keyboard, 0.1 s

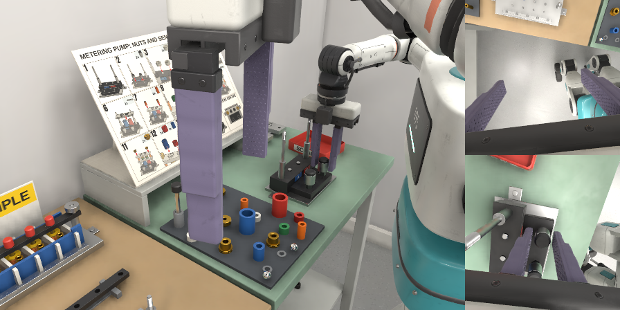R 229 491 882, 0 100 0, 83 0 -56, 34. L 2 184 303, 0 100 0, 31 0 95, 128. Base. Camera 549, 0 47 88, 100 0 0

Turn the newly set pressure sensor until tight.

R> q10
